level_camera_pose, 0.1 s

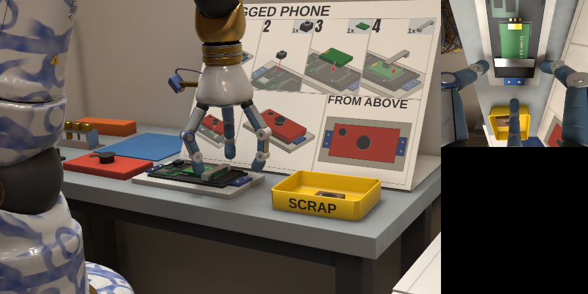R -3 284 985, 1 100 0, 89 -1 45, 84, tips 0 -51 147, 44 25 147, -43 24 147. Camera 329, -1 26 97, 100 6 0
R499571496501600500589499545084t500500500i500500500m500500500

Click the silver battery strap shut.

R499571496501600500589499545067t500510500i491495500m509494500
